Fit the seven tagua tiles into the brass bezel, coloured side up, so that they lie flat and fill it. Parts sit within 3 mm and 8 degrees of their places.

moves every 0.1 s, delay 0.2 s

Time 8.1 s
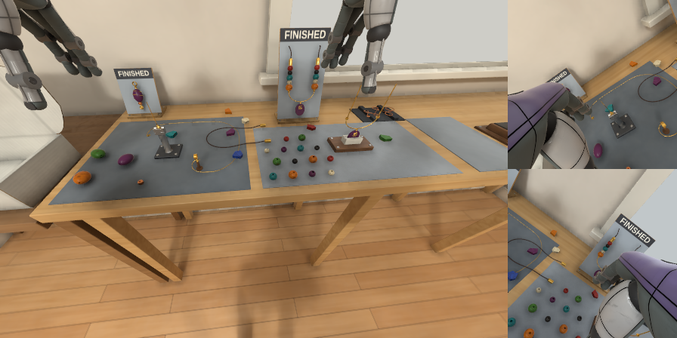C546 R536519322500600500486500599096t515488623i521606624m504606625r487607622e604504278 L437519311500600500513500401096t515512623i521394624m504394625r487393622e386505247 E492546

hold
R500497500e498503504 L500497500e501503506
R500489499e495504510 L500489499e502506513
R500481500e492500513 L500481499e505504518
R500476500501500500500e490495512 L500476500501500500500e507500519
R500474500e490492511 L500475500e509497518
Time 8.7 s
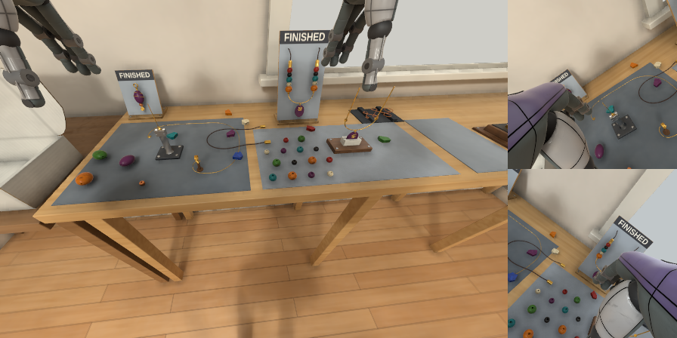C546 R535517322500600500487500599096t515488623i521606624m504606625r487607622e602509282 L437517311500600500513500401096t515512623i521394624m504394625r487393622e387511252 E492546

R500475500500500500500e491489509 L500475500e509494516
R500483500e495490505 L500483501499500500500e508495512
R500492501e495494504 L500492501e506501511
R500500501499500499500e497501503 L500500501e505504506
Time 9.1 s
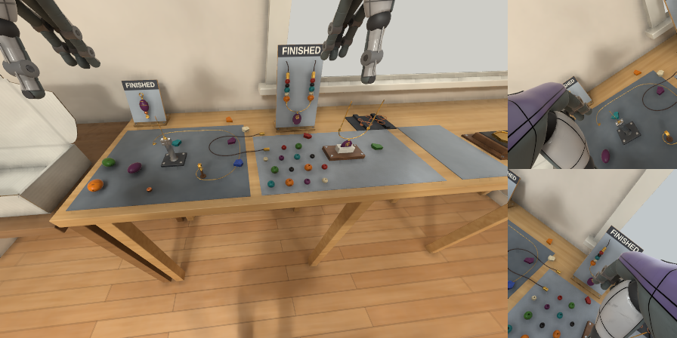C546 R535517324499600501487499599096t515488623i521606624m504606625r487607622e598514288 L437517313501600501513501401096t515512623i521394624m504394625r487393622e390518261 E492546

Le503504504
R500499500500500500500
hold
hold
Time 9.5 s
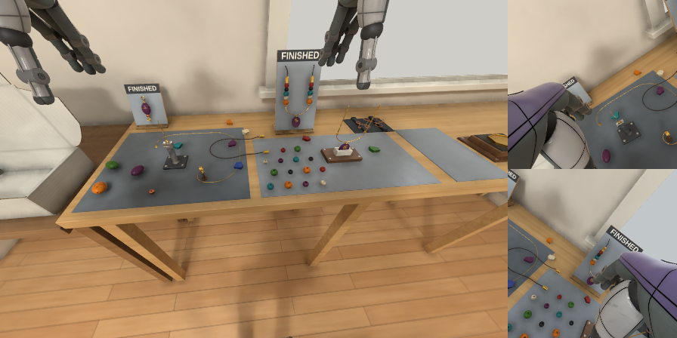C546 R535519325500600500487500599096t515488623i521606624m504606625r487607622e598515289 L437519314500600500513500401096t515512623i521394624m504394625r487393622e391521263 E492546

B502502504
B506507513
B512514526
B518521539
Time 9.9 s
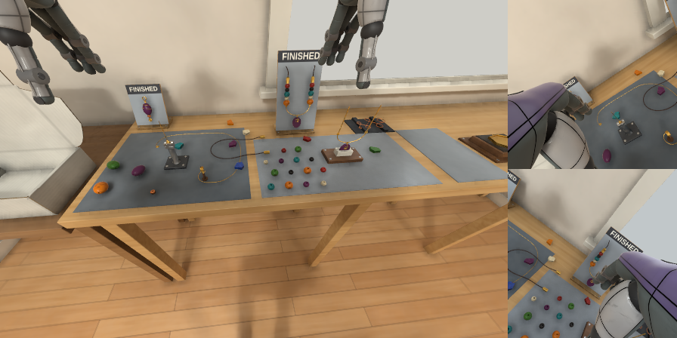C545 R535519325500600500487500599096t515488623i521606624m504606625r487607622e597515289 L437519314500600500513500401096t515512623i521394624m504394625r487393622e390521263 E492546

B523526549
B527531558
R499500500 B529535564
B530537568
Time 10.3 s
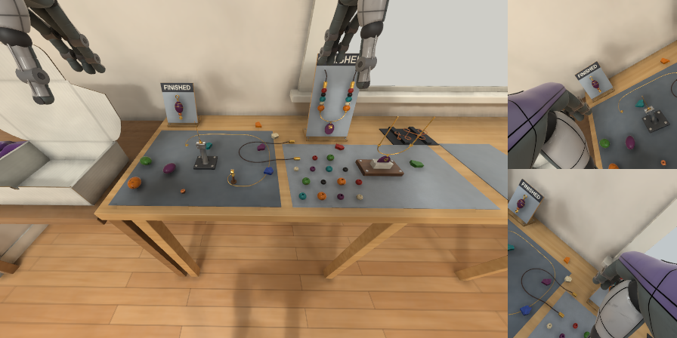C546 R535519325500600500487500599096t515488623i521606624m504606625r487607622e601515285 L437519314500600500513500401096t515512623i521394624m504394625r487393622e394521264 E492546

B530537568
B529535565
B527532560
B523528552
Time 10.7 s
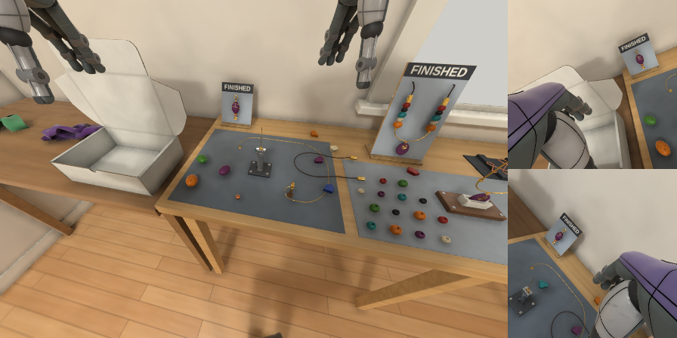C546 R535519325500600500487500599096t515488623i521606624m504606625r487607622e602515285 L437519314500600500513500401096t515512623i521394624m504394625r487393622e394521264 E492546

B519522542
B514517532
B508509518
hold
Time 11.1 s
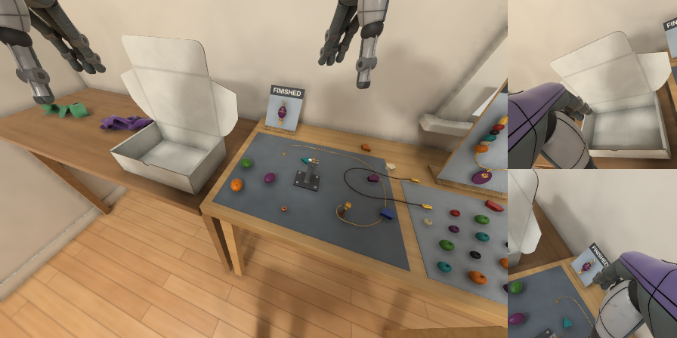C546 R535519325500600500487500599096t515488623i521606624m504606625r487607622e600515287 L437519314501600500513500401096t515512623i521394624m504394625r487393622e392521263 E492546

hold
hold
hold
hold
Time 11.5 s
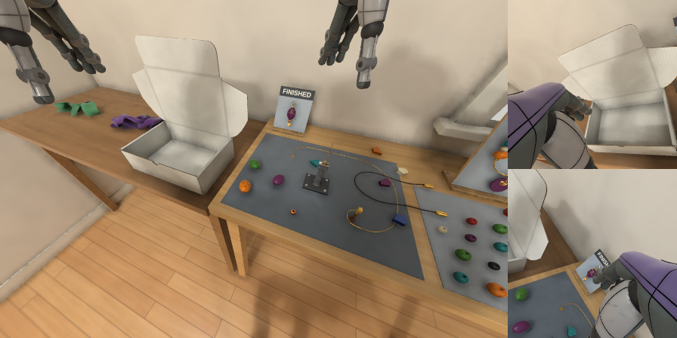C545 R535518325500600500487500599096t515488623i521606624m504606625r487607622e597515289 L437519314500600500513500401096t515512623i521394624m504394625r487393622e390521263 E492546

hold
hold
hold
Ri499500500m500496500
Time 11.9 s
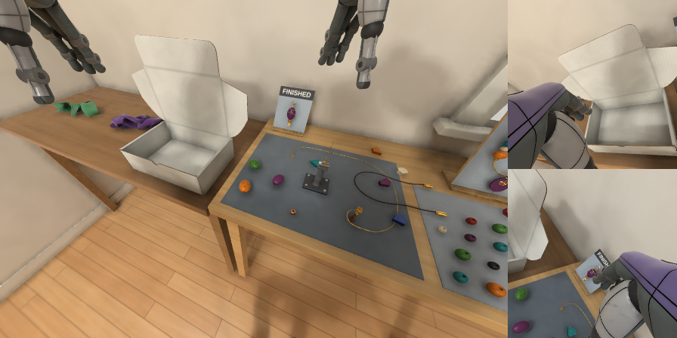C546 R535519325500600500487500599096t515488623i521606624m504606625r487607622e598515289 L437519314500600500513500401096t515512623i521394624m504394625r487393622e391521263 E492546

Ri497500500m500476497r500484501
Ri496500500m501450480r500456492
Ri495500500m502446456r502439465
Rm502468457r503454448
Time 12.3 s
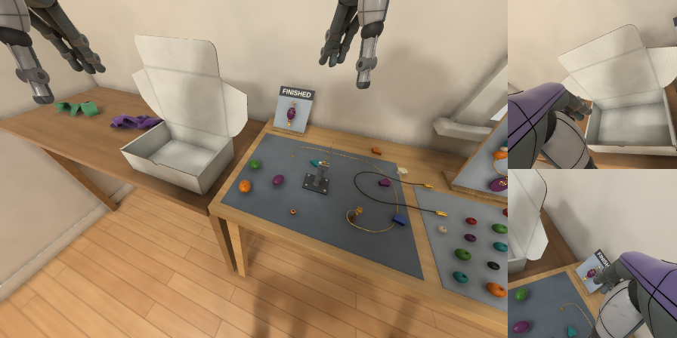C546 R535519325500600500487500599082t515488623i518605624m505565613r487572618e598515289 L437519314500600500513500401096t515512623i521394624m504394625r487393622e391521263 E492546

Rm501489475
hold
Rm500499495r500500494
Rr500501496
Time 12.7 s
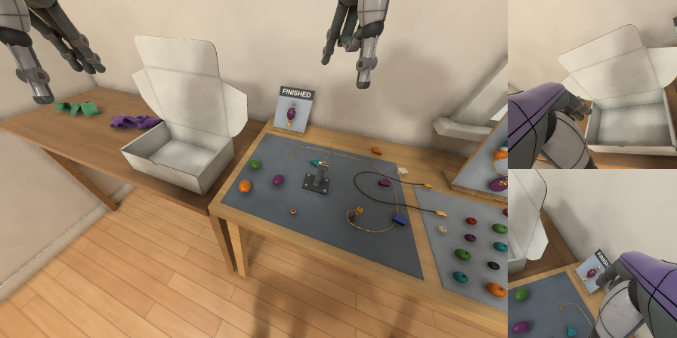C546 R535519325500600500487500599072t515488623i515605624m506544578r490539571e598515289 L437519314500600500513500401096t515512623i521394624m504394625r487393622e391521263 E492546

Rr500501497
hold
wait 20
R517500509500513500500t500503501i500491502e509491490
R535500519500526500500t500509502i500486502e516485482
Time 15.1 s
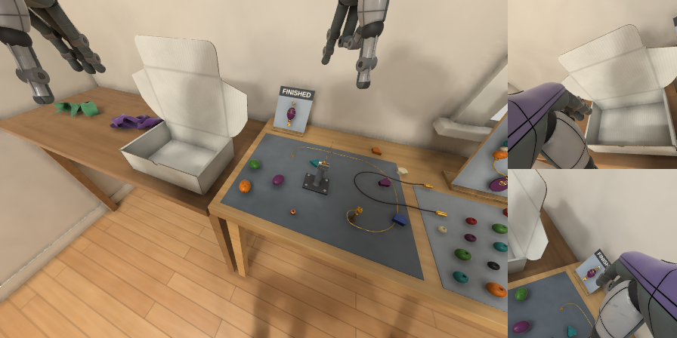C546 R535519325500600500487500599072t515488623i515605624m506544574r490540566e598515289 L437519314500600500513500401096t515512623i521394624m504394625r487393622e391521263 E492546

R549500525500535500500t500511501i500484497e516481479
R554502528500539500500t500512500i500488492e512481481
R555506530501540500500t500509497i501490485e508484485
R554511530501540500500t500509492i501490486e503490492
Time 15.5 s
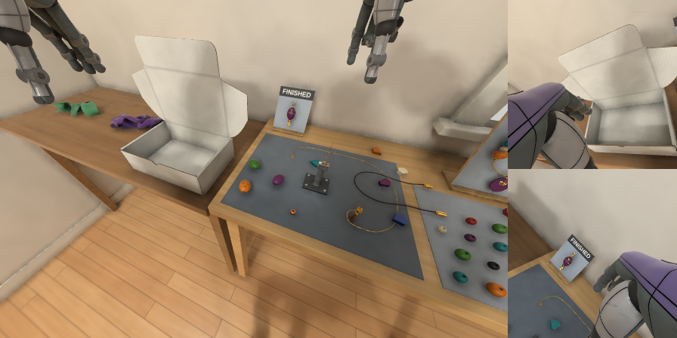C546 R553519335500600499532501595050t515500625i515586621m506544574r490540566e604508281 L437519314500600500513500401096t515512623i521394624m504394625r487393622e391521263 E492546

R554518529500539499500t500512484i501490491e500498499
R551524527500537499500t500510485i500497497e497504505
R549531527500536499500t501511490i501497499e496504506
R545536525501534499500t499501501i500496499r500500499e494506509
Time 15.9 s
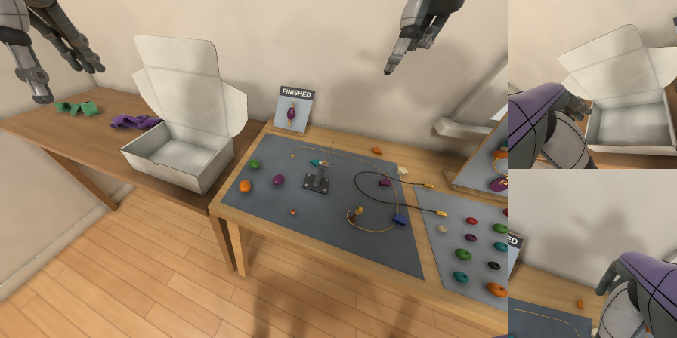C546 R573524345499600499574501567031t516513613i516575608m506544574r490540566e604506280 L437518314500600500513500401096t515512623i521394624m504394625r487393622e391520263 E492546

R541540523501531499500t500507500i502488497m500500498r500500497e493505509
R539546521500529499500t501503498i500499500m500500501r499500500e491509512
R535550519500525499500t501499497m500500501r500500501
R530554517501522499500t500500499
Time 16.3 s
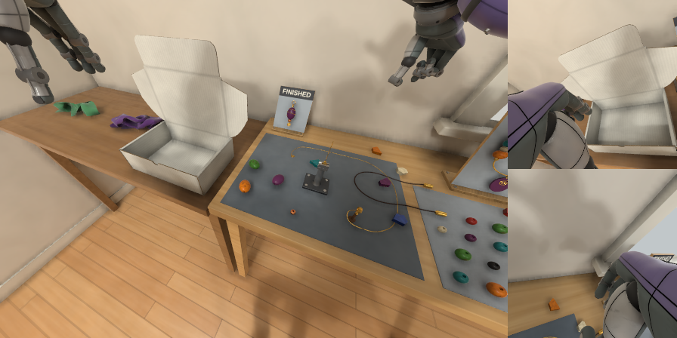C546 R592540355499600500597501525020t516520609i518567606m506544573r490540565e601509284 L437519314500600500513500401096t515512623i521394624m504394625r487393622e391521263 E492546

R525558515501519499500t500503499i501496499m500500499r501500500
R520558512501515500500t501511497i502489496m500500497r500500497
R515562509500512500500t500501500i500500501m500500501r499500500
R511560506500508500500i499505502m500500501r500500501
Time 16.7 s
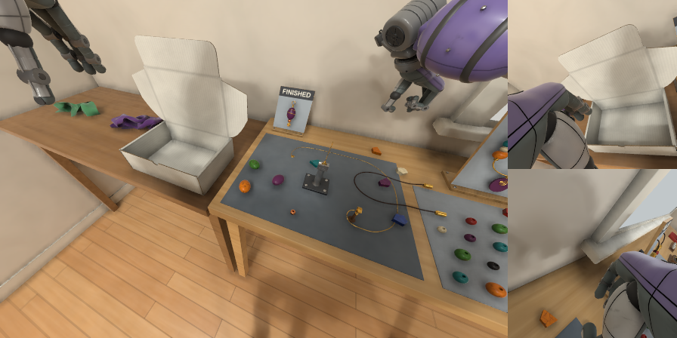C546 R606566362500600500600500492015t517525605i518566606m506544573r490540565e596518291 L437519314500600500513500401096t515512623i521394624m504394625r487393622e391521263 E492546

R506553503501505499500
R502541502
R500522501
R500507500
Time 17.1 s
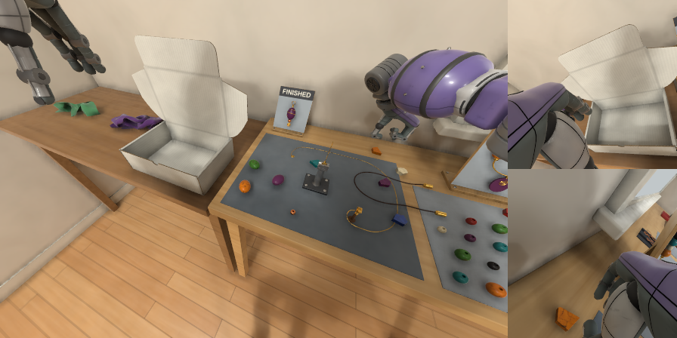C546 R609587364500600500599500483019t516523606i517570607m506544574r490540566e593529294 L437519314500600500513500401096t515512623i521394624m504394625r487393622e391521263 E492546

hold
hold
R501510503
R502519505499500501500t500503499i500498499r500500499
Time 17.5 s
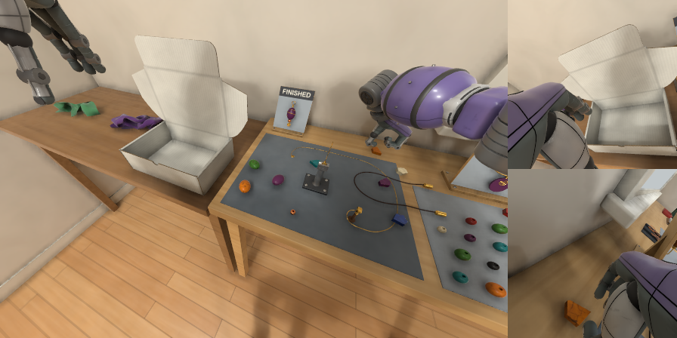C546 R609590364500600500599500483019t516523606i517571607m506544574r490540566e593530294 L437519314500600500513500401096t515512623i521394624m504394625r487393622e391521263 E492546

R502518504t501502500i500499500r499500500
R501512502i500498500
R500506501t501503499i501496499m500500497r500500498
Rt500499500i500499500m500500501r501500500
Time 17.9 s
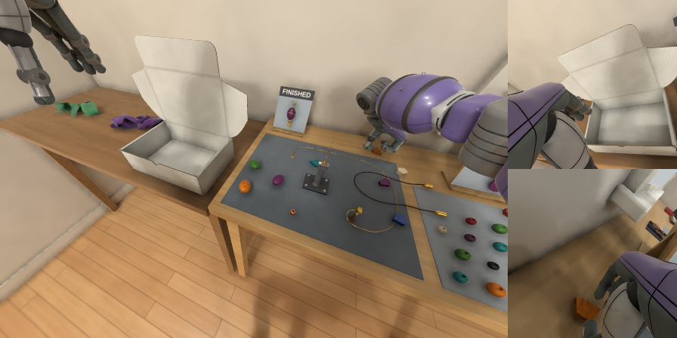C546 R610596366499600499599500483017t517525606i517570607m506544574r490540566e589533296 L437519314500600500513500401096t515512623i521394624m504394625r487393622e391521263 E492546

Ri500501501m500500501
Rt500501501i500499501
Rt500504500i500495500
Rt500505500
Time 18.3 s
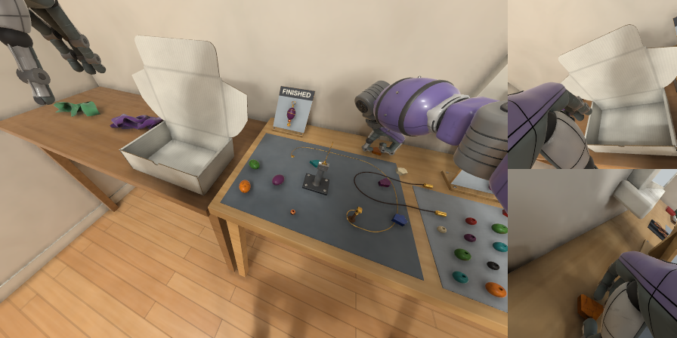C546 R610598366500600500599500483015t517526606i517567608m506544574r491540566e589534296 L437519314500600500513500401096t515512623i521394624m504394625r487393622e391521263 E492546

Rt500504500i500495500
Ri500495500
Rt500499499i500498499
Rt501502498i501496497m500500498r499500498
Rt501505498i501495497m500500497r500500497
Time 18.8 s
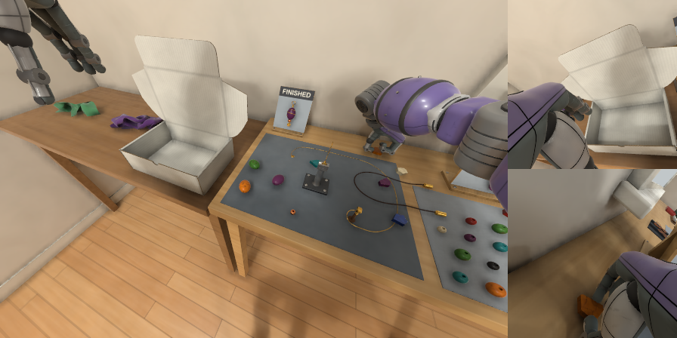C546 R610597366500600500599500483010t517528607i518563608m506544574r491540566e589534296 L437519314500600500513500401096t515512623i521394624m504394625r487393622e391521263 E492546

Rm500500497r500500497
Rt500506498i501493498m500500497r500500497
Rm500500497r500500497
Ri501493497m500500497r500500497
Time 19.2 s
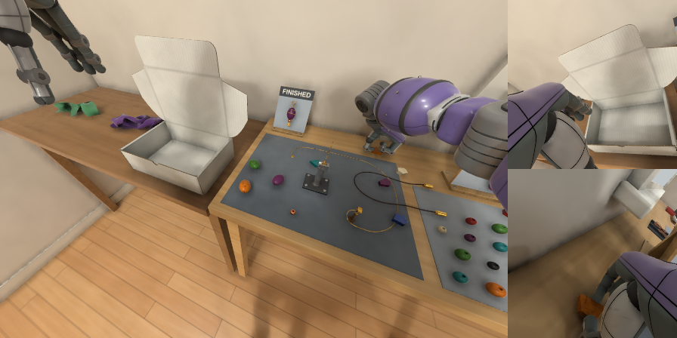C546 R610597366500600500599500483010t518529607i518564608m506544571r490540563e589534296 L437519314500600500513500401096t515512623i521394624m504394625r487393622e391521263 E492546

hold
R500499500m500500497r500501497
R500492500
R500481499m500500497
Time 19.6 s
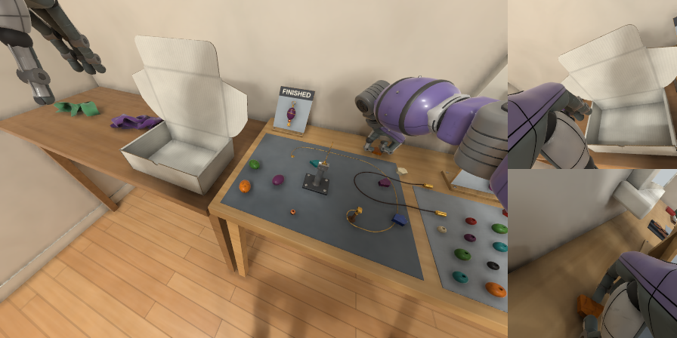C546 R610597366500600500599500483010t518529607i518563608m506544567r490540559e589533296 L437519314500600500513500401096t515512623i521394624m504394625r487393622e391521263 E492546

R496465497m500501497r500501499
R490453493
R479453486
R469463479r500501499
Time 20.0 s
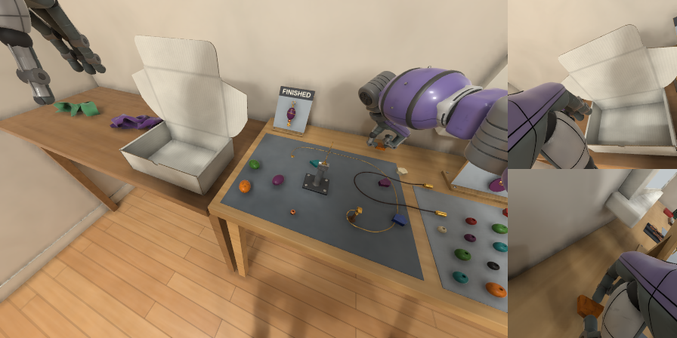C546 R608584364500600500599500483010t518529607i518563608m506545563r490542557e593527294 L437519314500600500513500401096t515512623i521394624m504394625r487393622e391521263 E492546

R460478472e513485489
R456492469e508484492 Le499500500
R453499467e502481495 Le500498500
R453501467499501500500e497480498
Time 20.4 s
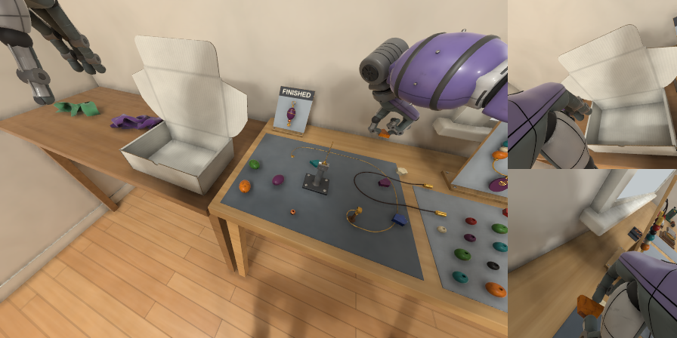C546 R592573353500600501599500484010t518529607i518563608m506545563r490543556e598519289 L437519314500600500513500401096t515512623i521394624m504394625r487393622e391520263 E492546

R457501469e493478500
R463501474e492484502
R478501484
hold
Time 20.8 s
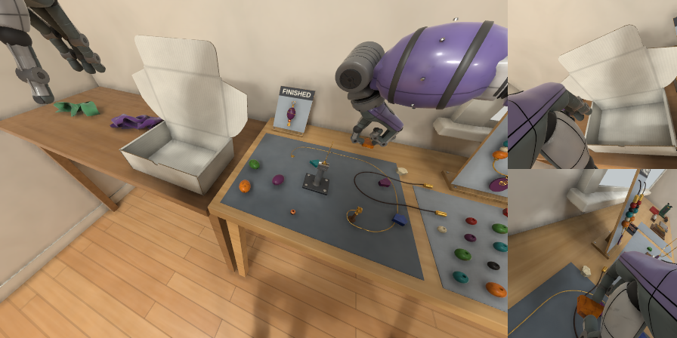C546 R576573342501600501599499483010t518529607i518563608m506545563r490543556e596511289 L437519314500600500513500401096t515512623i521394624m504394625r487393622e391520263 E492546

hold
hold
hold
B499498499
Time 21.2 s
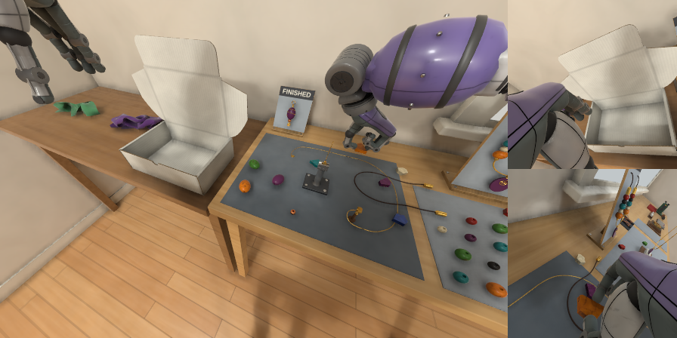C546 R572573339500600500598500483010t518529607i518563608m506545563r490543556e596511289 L437519314500600500513500401096t515512623i521394624m504394625r487393622e391520263 E492546

B498495498
B497492497
B496488496
B494484495
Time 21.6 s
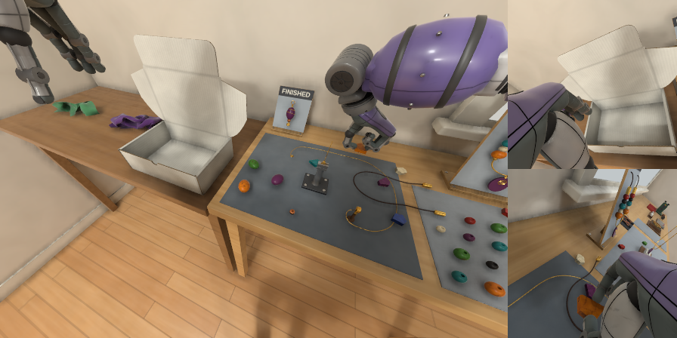C546 R572573339500600500598500483010t518529607i518563608m506545563r490543556e596511289 L437519314500600500513500401096t515512623i521394624m504394625r487393622e392520263 E492546

B493481493
B492479492
B490475491
B489473490
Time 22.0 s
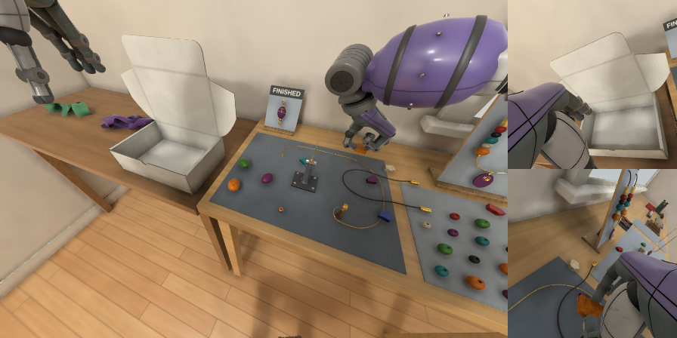C546 R572573339500600500598500483010t518529607i518563608m506545563r490543556e597511289 L437519314500600500513500401096t515512623i521394624m504394625r487393622e392520263 E492546

B489471489
B488468488
B487466488
B486464487
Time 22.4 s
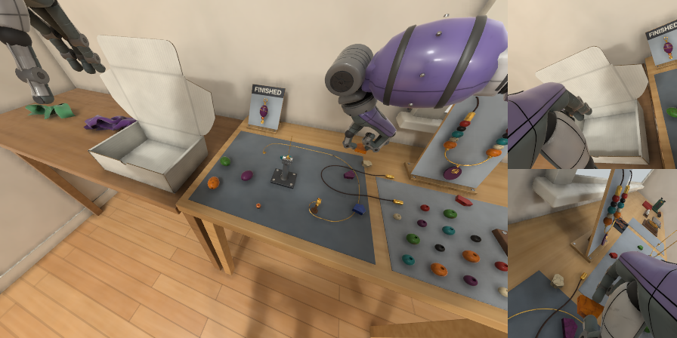C546 R572573339500600500598500483010t518529607i518563608m506545563r490543556e598511289 L437519314500600500513500401096t515512623i521394624m504394625r487393622e393520263 E492546

B486463487
B485462486
B485461486
B485461486
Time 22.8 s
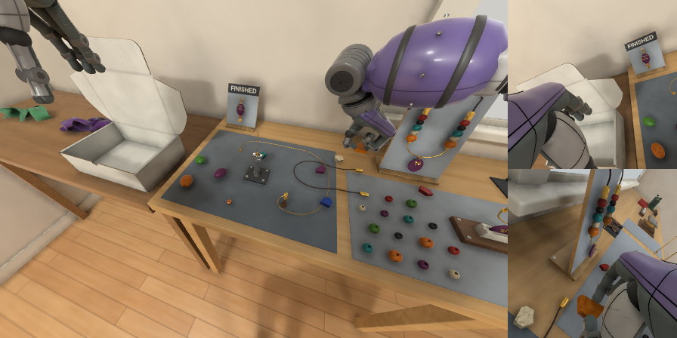C546 R572573339500600500598500483010t518529607i518563608m506545563r490543556e598511288 L437519314500600500513500401096t515512623i521394624m504394625r487393622e393520263 E492546

B484460486
B484461486
B485461485
B485461486
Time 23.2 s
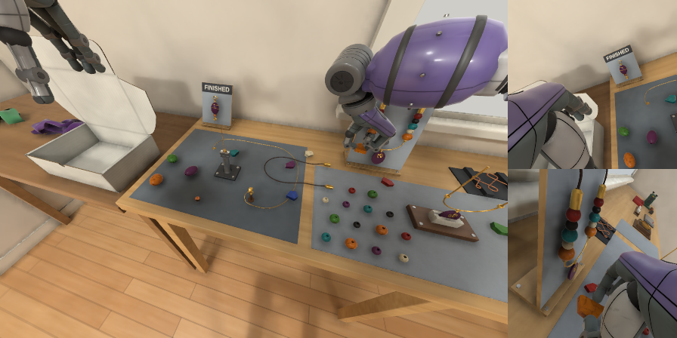C546 R572573339500600500598500483010t518529607i518563608m506545563r490543556e596511289 L437519314500600500513500401096t515512623i521394624m504394625r487393622e391520263 E492546

B486462486
B486464487
B487466488
B487468489
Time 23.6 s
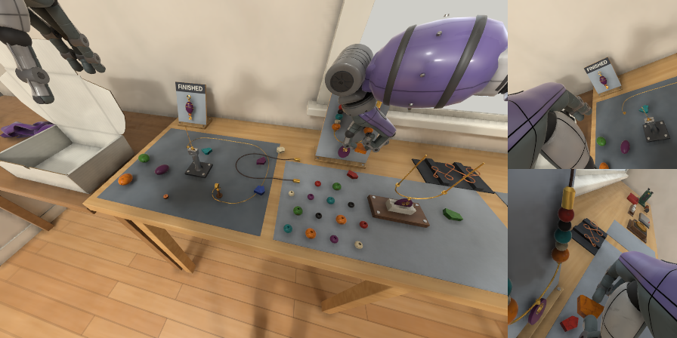C546 R572573339500600500598500483010t518529607i518563608m506545563r490543556e598511288 L437519314500600500513500401096t515512623i521394624m504394625r487393622e393520263 E492546

B488470489
B490473490
B491475491
B492479492
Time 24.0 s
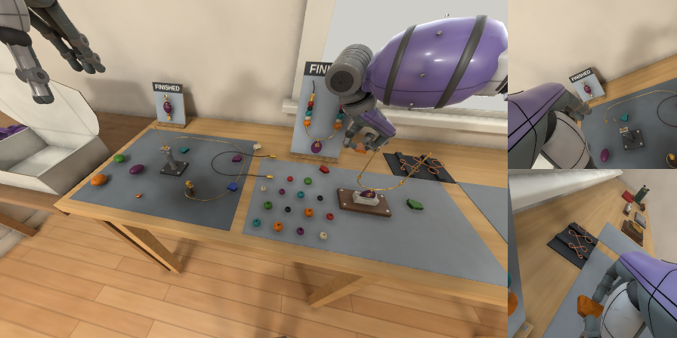C546 R572573339500600500598500483010t518529607i518563608m506545563r490543556e596511289 L437519314500600500513500401096t515512623i521394624m504394625r487393622e391520263 E492546

B493482493
B494484494
B495488496
B497491497
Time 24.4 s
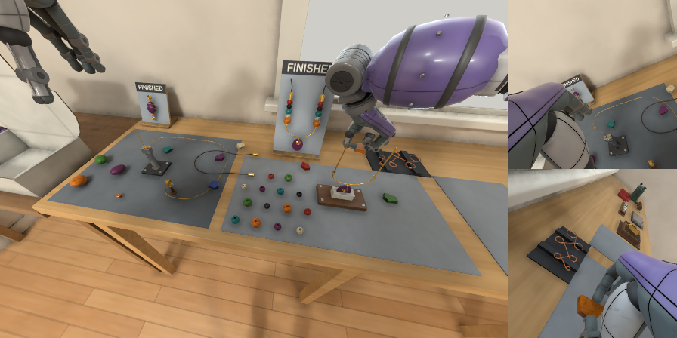C546 R572573339500600500598500483010t518529607i518563608m506545563r490543556e596511289 L437519314500600500513500401096t515512623i521394624m504394625r487393622e391520263 E492546

B498495498
hold
B500498499
B500495498
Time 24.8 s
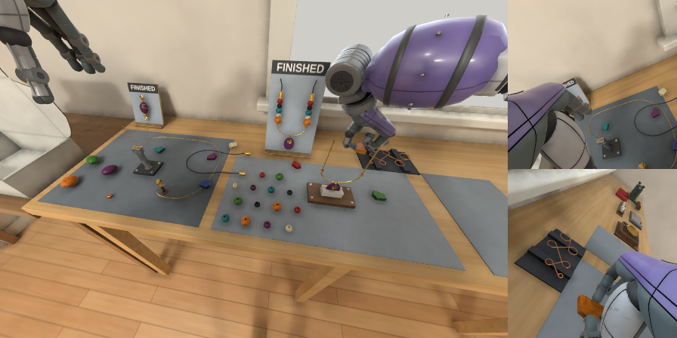C546 R572573339500600500598500483010t518529607i518563608m506545563r490543556e596511289 L437519314500600500513500401096t515512623i521394624m504394625r487393622e391520262 E492546

B499491497
B498487496
B498484495
B498481493
